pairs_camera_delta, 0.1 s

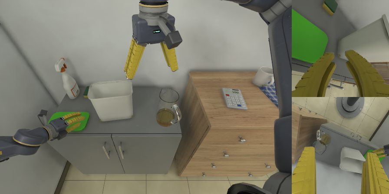R 17 -78 412, 0 71 71, -95 21 -21, 110. L -352 116 705, 35 -20 92, 61 -70 -38, 26. Camera 1487, 0 -71 -71

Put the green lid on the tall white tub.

R: position x=+0 y=+0 z=+0 | L: position x=-46 y=-8 z=+28 rotation rx=-8.5 ry=-7.7 rz=-10.6 grip=-19
